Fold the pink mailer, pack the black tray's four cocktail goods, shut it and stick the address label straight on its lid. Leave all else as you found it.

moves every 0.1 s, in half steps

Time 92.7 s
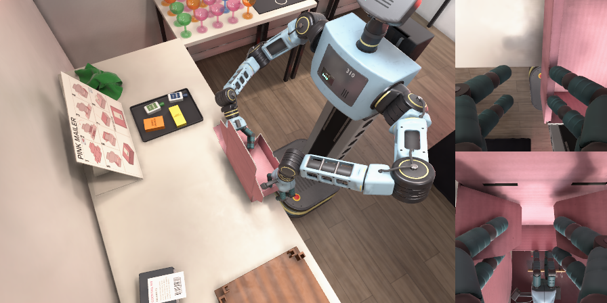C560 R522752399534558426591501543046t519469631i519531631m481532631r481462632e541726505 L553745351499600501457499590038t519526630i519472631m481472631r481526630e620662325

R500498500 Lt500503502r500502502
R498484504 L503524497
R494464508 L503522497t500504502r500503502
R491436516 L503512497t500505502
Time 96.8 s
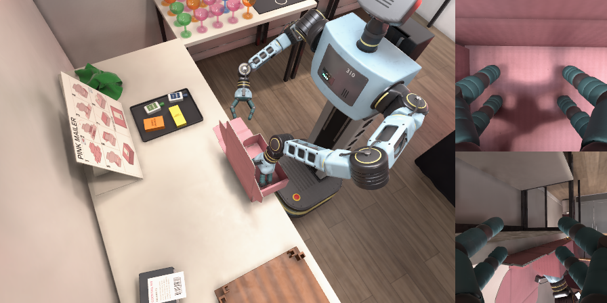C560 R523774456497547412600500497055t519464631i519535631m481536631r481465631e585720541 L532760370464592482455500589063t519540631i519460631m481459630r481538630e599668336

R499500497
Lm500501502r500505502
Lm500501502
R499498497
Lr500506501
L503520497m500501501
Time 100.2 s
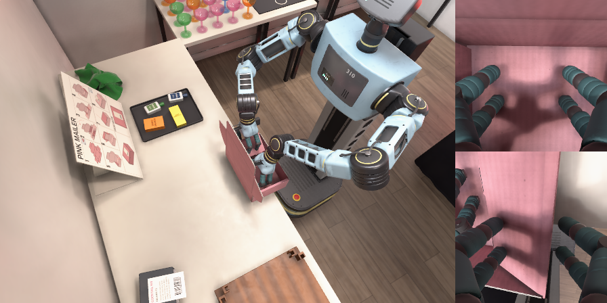C560 R527752404510598482456521587055t519464631i519536631m481536631r481464631e528716488 L533760369464592482455500589063t519540631i519460631m481461631r481540631e600668336

R500524500535502520500
Lm500497501
Rr500501500
Rt499500501
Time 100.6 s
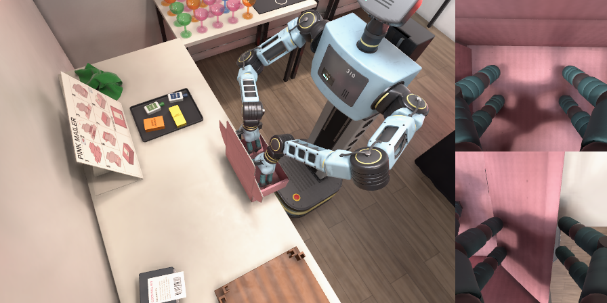C560 R527755405502600496455504589056t519464631i519536631m481536631r481464631e529715481 L533760369464592482455500589063t519540631i519460631m481461631r481540631e599668336

R500502500502500501500 Lm500496501
hold
hold
R502504501504500502500i500495500m500495500 Lm500495501
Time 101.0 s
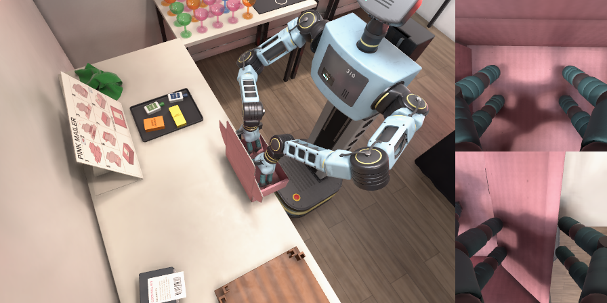C560 R527755405501600497455503589056t518463632i519536631m481536631r481464631e529715481 L533760369464592482455500589063t519540631i519460631m481461631r481540631e600668336

R501506503505500502500t501500499e494490493
R500508504507500503500i500495500m500495500e491486496
R500508504i500495500m500495500e488484501
R499508506i500495500m500495500 Lm500494501
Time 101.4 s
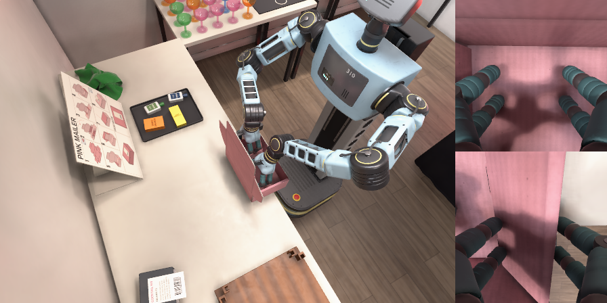C560 R527755405500600500455500589051t519463631i519530631m481531631r481464631e527714480 L533760369464592482455500589063t519540631i519460631m481461631r481540631e599668336

R498508505i500495500m500495500
R498506505i500495500m500495500
R498506505i500495500m500495500
R498504505i500495500m500495500 Lm500493501r500509501
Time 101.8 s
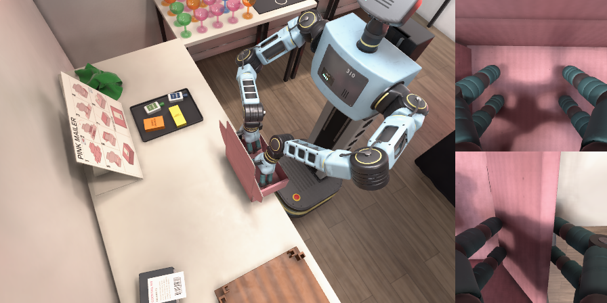C560 R527756406500600500455500589045t519463631i519524631m481524631r481463631e527713481 L533760369464592482455500589063t519540631i519460631m481461631r481540631e599668336

R498502505i500495500m500495500
R498502505i500495500m500495500r500501500
R498502505i500495500m500495500r500501500
R498500505i500495500m500495500r500501500 Lm500493501
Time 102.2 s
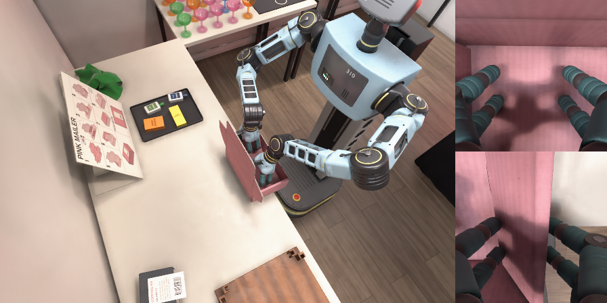C560 R526757407500600500455500589040t519462631i519519631m481519631r481462631e527713482 L533760370464592482455500590063t519540631i519460631m481461631r481540631e600668336

R496498505i500495500m500495500r500501500
R496496505i500500499m500495500r500501500
R496496505t500505500i500493498m500494498r500508500 Lr500510500
R498494505t500517497i500478490m500480490r500525495
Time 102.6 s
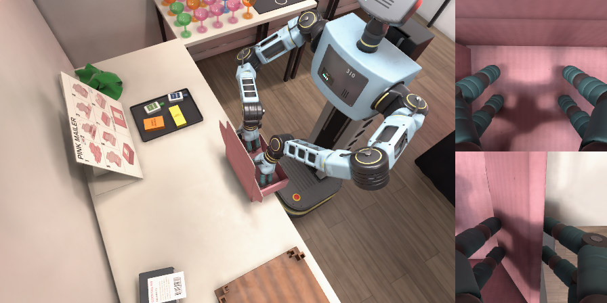C560 R526756407500600500455500589035t519464631i519515630m481515631r481463631e527713482 L533760370464592482455500590063t519540631i519460631m481461631r481539632e600668336

R497494507t500518497i500477490m500479490r500527495
R498494505t500516497i500477489m500478490r500525494
R500490500t500510498i500478489m500479490r500518495 L503520497499500502500m500493500
R500488500t500510498i500478488m500479489r500519494 L503520497r500511500
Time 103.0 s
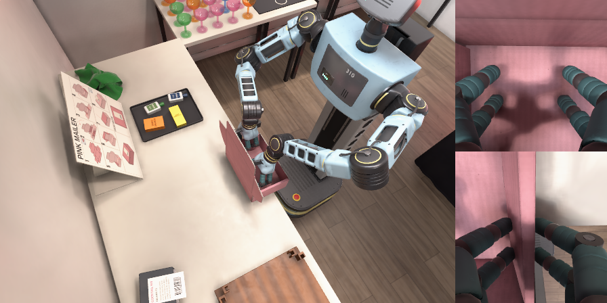C560 R525756409500600501456499590017t519475629i519508629m481508629r481475630e526713484 L532760370464592482455500589063t519540631i519460631m481460631r481539631e600668336

R501486498t500511497i500477487m500478488r500520493 Lr500511499
R501484498t500512497i500477486m500478487r500522492 Lr500512499
R502484496t500513497i500476486m500478487r500523492e492488499
Rt500513496i500476485m500478486r500524491e492488499
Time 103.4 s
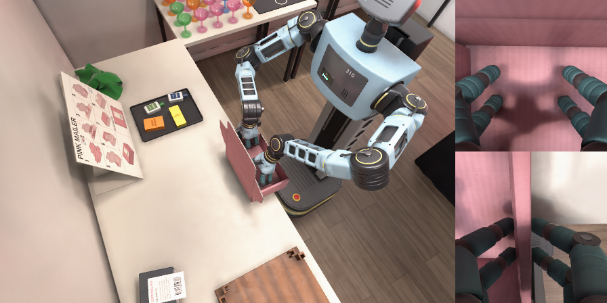C560 R525755409500600501456499590010t519479629i519505629m481505628r481479629e526712484 L533760370463591483455499589063t519540631i519460631m481459631r481539630e600668336

Ri500476484m500477485
Rt500509497i500476483m500477485r500520492 Lr500513501
Ri500476482m500478484r500518492
Rt500508497i500475481m500477483r500519491 Lr500514502
Rt500509497i500474481m500476483r500521491
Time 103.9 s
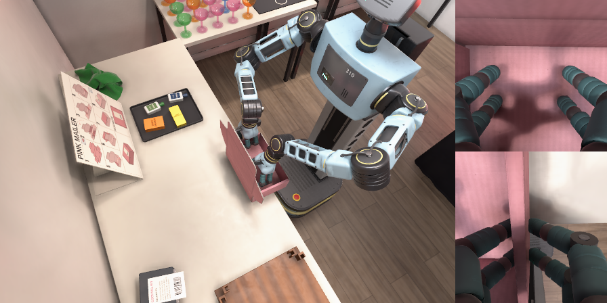C560 R525755409500600501456499590004t519483628i519503628m481503628r481483628e525711484 L532759370463591483455498589063t519540631i519460631m481459631r481538630e600668335

Ri500474480m500475482r500522490 Lm500495501r500515502
Rt500510496i500473479m500475481r500523489
R503492493t500506498i500479485m500481487r500517492 Lm500496500r500516501
R501500492t500502499i500484489m500486491r500511495
R501506492t500499500i500487492m500489494r500507497 Lr500517500
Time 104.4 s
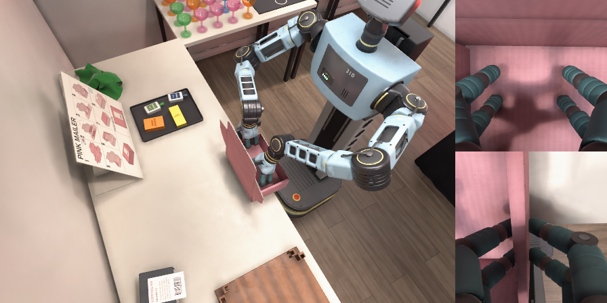C560 R525755409500600501456499590004t519483628i519503628m481503628r481483628e525711484 L533759370463591484456498590063t519540631i519460631m481459631r481538631e601668335

R503510493t500498501i500489494m500491495r500505498
R503510493t500497501i500491495m500493496r500503499 L503506499
R503512493t500497501r500501499 L503478497
R503512493i500493496m500494496 L509446495500496496500m500497501r500510499
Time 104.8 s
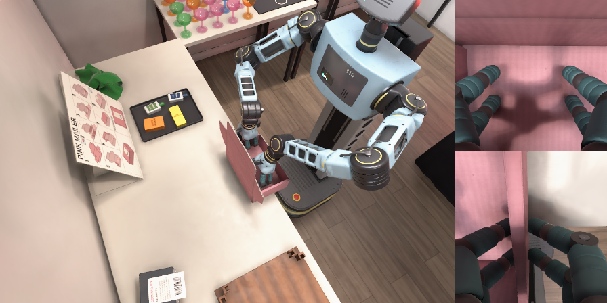C560 R525756409500600501456499590007t519480629i519503628m481503628r481481629e526712484 L533760370464592483456499590063t519540631i519460631m481457631r481548632e600668336

R503510497i500497498m500497498r500503499 L514412493504490491500m500501501r500498500
Ri500501500m500499500 L532392493517476477500m500504500r500489500
Ri500501501m500500501r500504500 L551386484528458462500r500488500
Rr500503500 L566392466545438455500r500491500e562464469
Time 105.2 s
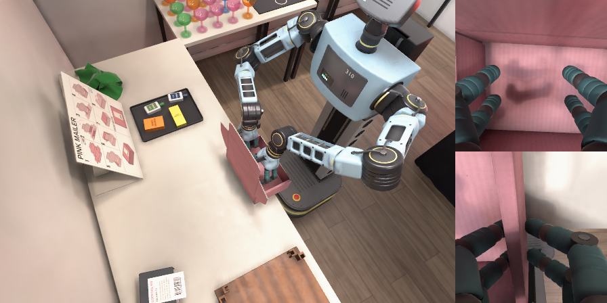C560 R525757408500600500455500589008t519478629i519501627m481502627r481479629e526712484 L537745368474595485446499584063t519540631i519460631m481458631r481545632e605661333

Rt500505499i500494499m500494499r500508498 L577410443559418457500m500502500r500495500e586486456
Rt500505500i500492498m500492498r500508499 L579434419569402465500e611510445
R502502501500500500500 L582456403573392476500e631528443
L580468392572388482500
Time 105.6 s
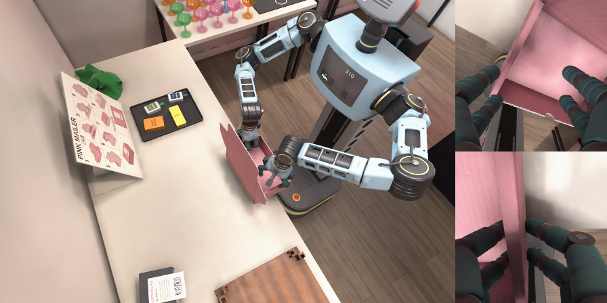C560 R525758408500600500455500589005t519479630i519500628m481501628r481480630e526712484 L549733358495599512413490547063t519540631i519460631m481459631r481541632e621660325

Rm500493497r500508498 L580476387571386484500
Ri500493497 L581480385570384486500
Rm500492496 L581482385568384485500
L567486405556404488500
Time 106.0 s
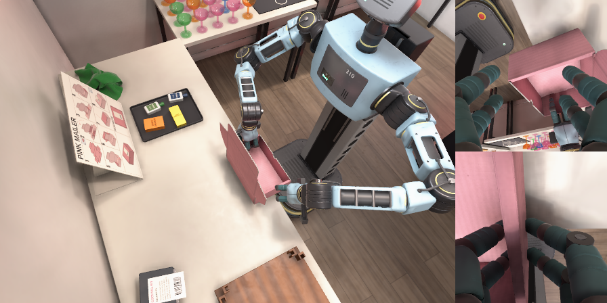C560 R525758408500600500455500589005t519479630i519500628m481501628r481480630e526712484 L561730340484589543402491482063t519540631i519460631m481460631r481541632e645667320

L544490441537438491500
hold
L505498494
hold
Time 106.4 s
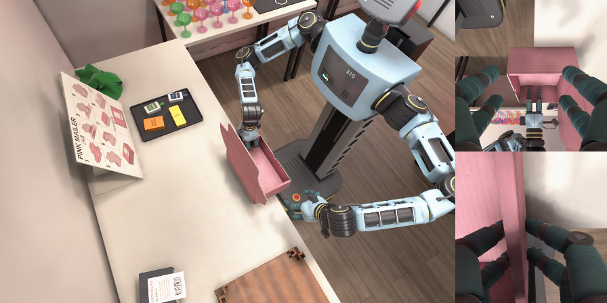C560 R525758408500600500455500589005t519479630i519500628m481501628r481480630e526712484 L566728333475582551410500456063t519540631i519460631m481460631r481541632e654670321

hold
B501499500
B507495500
B519487500
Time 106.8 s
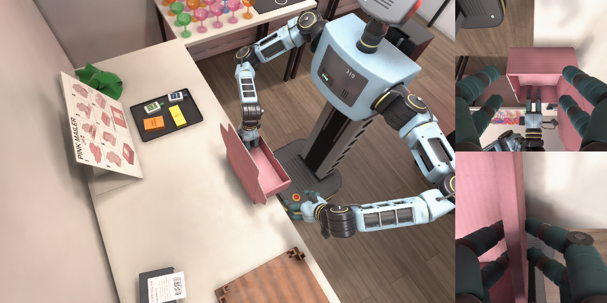C560 R525757408500600500455500589005t519478630i519500628m481501628r481480630e525712484 L566729332475582552410500456063t519540631i519460631m481460631r481541632e652670321

B533478500
B543471500
B547468500
L497500503500500500500 B545469500
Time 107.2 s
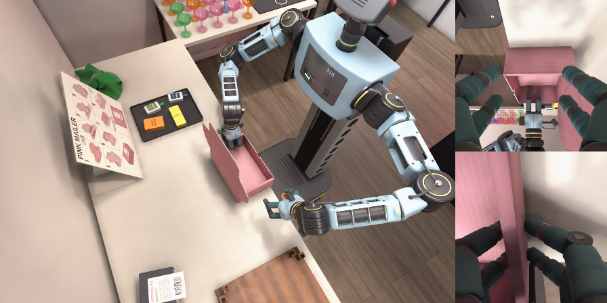C560 R505758409500600500455500589005t519478630i519499628m481501628r481480630e506712485 L545729334475582551410500456063t519540631i519460631m481460631r481541632e633670322

B538474500
B526482500
R507502503 B512492500
hold
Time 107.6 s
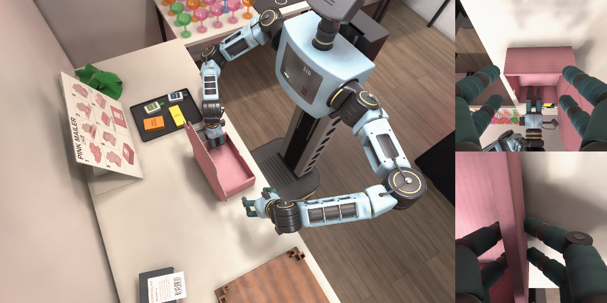C560 R490758410501600500455500589005t519478630i519499628m481501628r481479630e491712486 L531729335475582551410500456063t519540631i519460631m481460631r481541632e620670323

hold
hold
hold
hold
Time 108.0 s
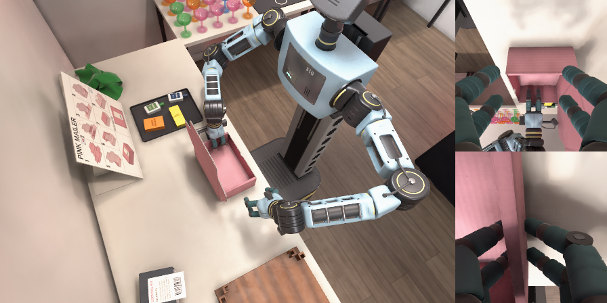C560 R492758410500600500455500589005t519478630i519500628m481501628r481479630e492712486 L532728335474582552410500456063t519540631i519460631m481460631r481541632e620670323

hold
hold
hold
R501498503t500503499i500497498m500496498r500504499
Rt500501500i500499500m500499500r500501500
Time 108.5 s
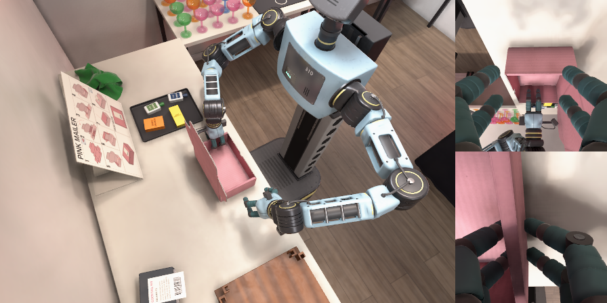C560 R491757410500600500455500589006t519478630i519500628m481501628r481479630e492712486 L532729335474582551410500456063t519540631i519460631m481460631r481541632e620670323

R501494503t500498500i500502500m500502500r500498500
R500488500t500496500i500504500m500504500r500496500
R502464496500498500500t500490500i500515501m500515501r500490500
R502438490500496500500t500490501i500525502m500524502r500490501e484470482
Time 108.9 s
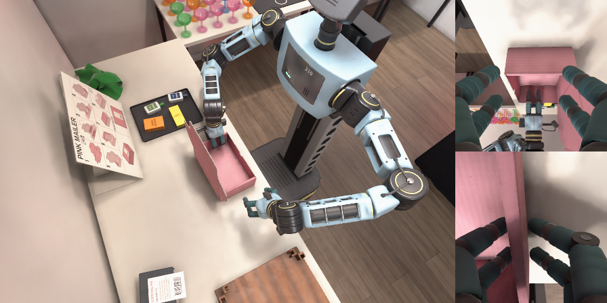C560 R491756410500600501455500589015t519473630i519505629m481506629r481475630e491711486 L532729335475582551410500456063t519540631i519460631m481460631r481541632e620670323

R503420488498494499500t500496501r500495501e474448479
R500416491500494500500t500503500i500515501m500514501r500501500e467434485
R493432510r500503500e467432505
R485452528500498500500e471442524
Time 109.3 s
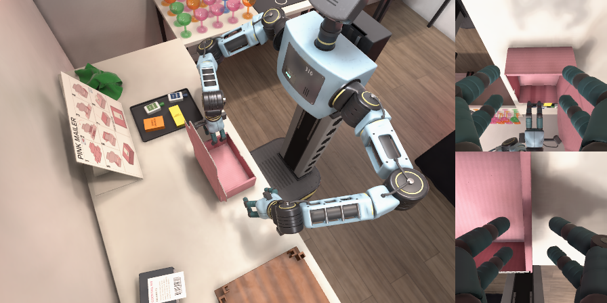C560 R491744408500600500452500588039t519471631i519526631m481526631r481471631e487703484 L532729334474582552410500456063t519540631i519460631m481460631r481541632e620670323

R486474531i500502500m500502500e480462528
hold
hold
hold
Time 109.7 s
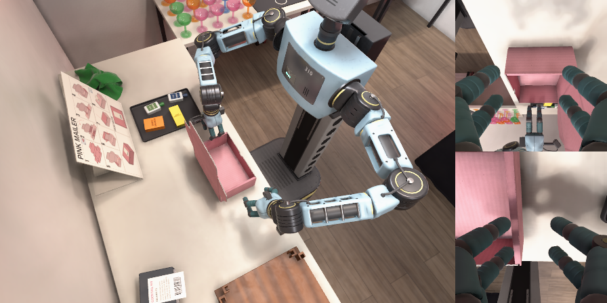C560 R489740412500600500452500588040t519472631i519528631m481528631r481472631e484698487 L532729335475582551410500456063t519540631i519460631m481460631r481541632e620670323

hold
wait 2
R502500505
hold
R502500505
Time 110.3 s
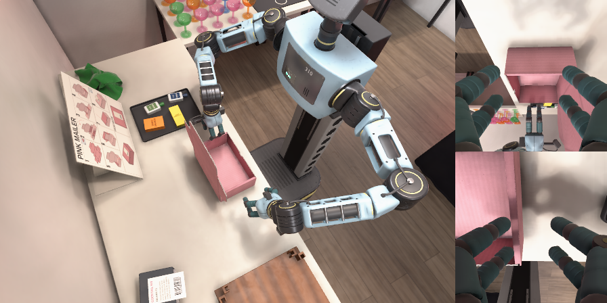C560 R490740412500600500452500588040t519472631i519528631m481528631r481472631e484698488 L532729335475582551410500456063t519540631i519460631m481460631r481541632e620670323

hold
hold
R499508508
R496518509
R496524509
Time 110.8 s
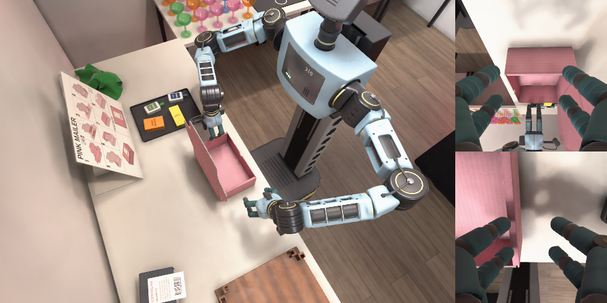C560 R489742413500600500452500588040t519472631i519528631m481528631r481472631e484698488 L532729334474582552410500456063t519540631i519460631m481460631r481541632e620670323

R497526507
R499522506
R500520504
R500524504
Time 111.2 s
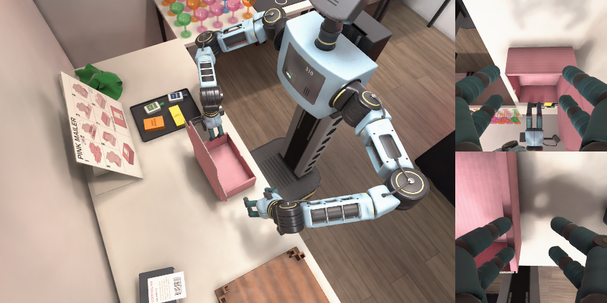C560 R489744413500600499452501588039t519472630i519528631m481528631r481473630e485699489 L532729335474582551410500456063t519540631i519460631m481460631r481541632e620670323

R500526504r500499501
Rt499499501
R498524505r500498502
Rt499499502
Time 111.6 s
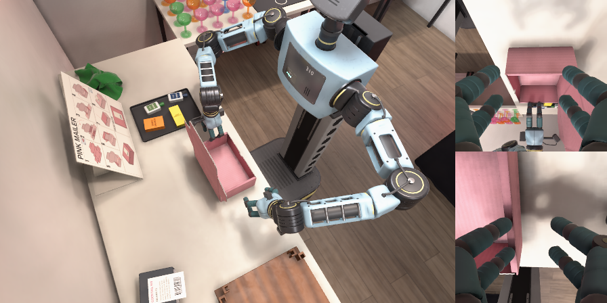C560 R489745413500600498452502588039t518473630i519528631m481528631r481473630e485699490 L532729335474582551410500456063t519540631i519460631m481460631r481541632e619670323

R499522506
R499512506t500498502r500497503
R499498506
R497482512
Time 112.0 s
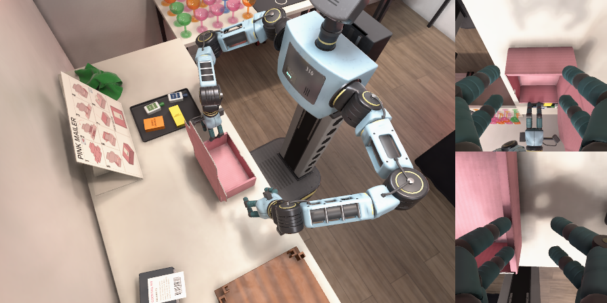C560 R489744413501600498452502588040t519471632i519528631m481528631r481472632e485699490 L532729335475582551410500456063t519540631i519460631m481460631r481541632e619670323

R493470516r500497502
R495468515
Rt500501499r500501499
hold
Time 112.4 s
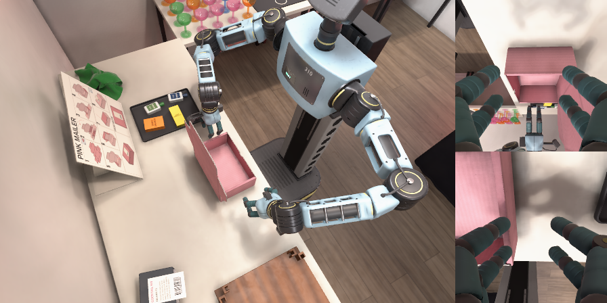C560 R488740415500600500452500588040t518471632i519528631m481528631r481470632e484698491 L532729335475582551410500456063t519540631i519460631m481460631r481541632e620671323

R500496504r500502498
Rr500501499
hold
hold
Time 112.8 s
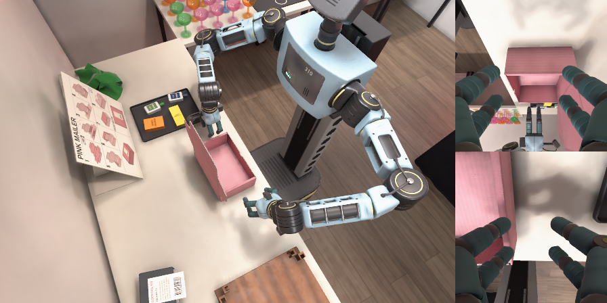C560 R488740415500600500452500588040t518472631i519528631m481528631r481472631e484697491 L532729334475582552410500456063t519540631i519460631m481460631r481541632e620670323

R482482540492504512500t500494500i500506500m500506500r500494500
R457468575487506523500t500484500i500517500m500516500r500484500
R420462589487510525500
R389470579491512520500i500511500m500511500
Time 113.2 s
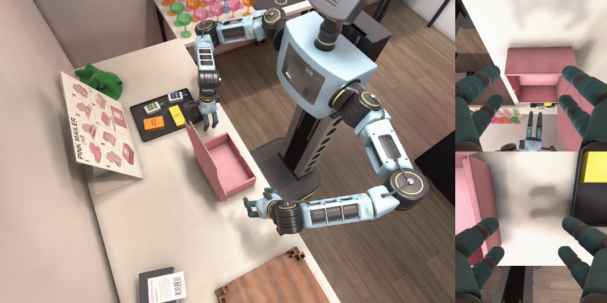C560 R480736425490599494455500589067t518458631i519541631m481541631r481459631e484695501 L532729335474582552410500456063t519540631i519460631m481460631r481541632e620670323

R363484554494514513500
R348494534498514505500
R341502520498514504500
R339506517499514502500
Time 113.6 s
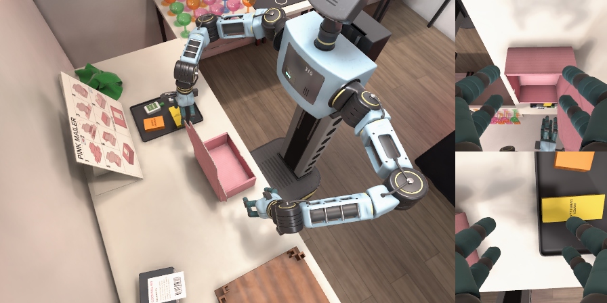C560 R460735430487599494461501592071t518456631i519544631m481544631r481456631e484692507 L532729335475582551410500455063t519540631i519460631m481460631r481541632e620670323

R339512517501514503500
R339516517501514503500
R339518515501514503500
R348518514498514504500
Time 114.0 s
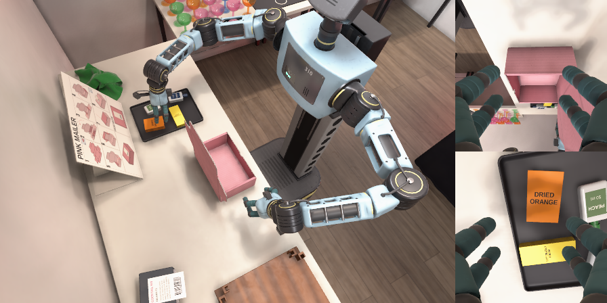C560 R430737432487599495469500595071t518456631i519544631m481544631r481456631e482690499 L532729335474582551410500455063t519540631i519460631m481460631r481541632e620670323

R391514512
R439508508500506504500
hold
hold
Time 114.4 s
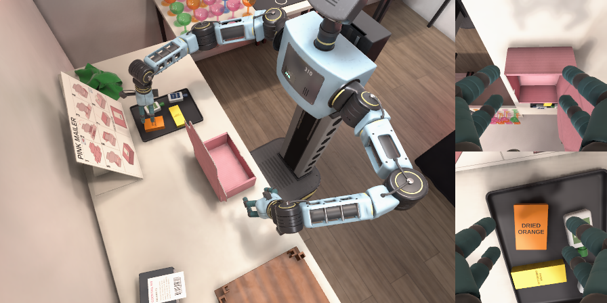C560 R420739434485599496473500596071t518456631i519544631m481544631r481456631e481688491 L532729335475582551410500455063t519540631i519460631m481460631r481541632e620670323

hold
hold
R510536502
R520568505
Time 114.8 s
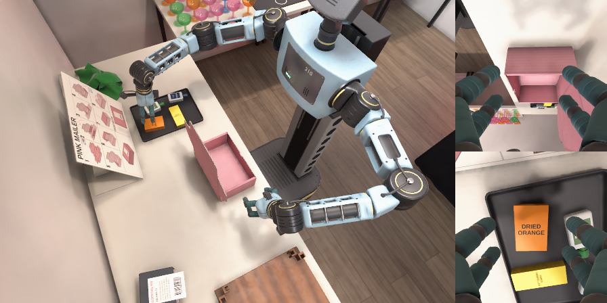C560 R420741433485599496473500596071t518456631i519544631m481544631r481456631e482689491 L532729335475582551410500456063t519540631i519460631m481460631r481541632e620670323

R523592506
R523592508
R515582505
R509568504
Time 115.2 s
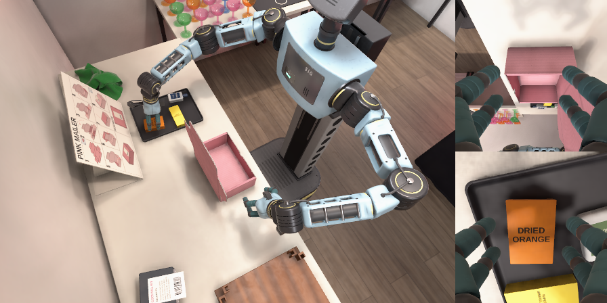C560 R423754434485599496473500596071t518456631i519544631m481544631r481456631e483694493 L532729335475582551410500456063t519540631i519460631m481460631r481541632e620670323

R505546502
hold
hold
hold
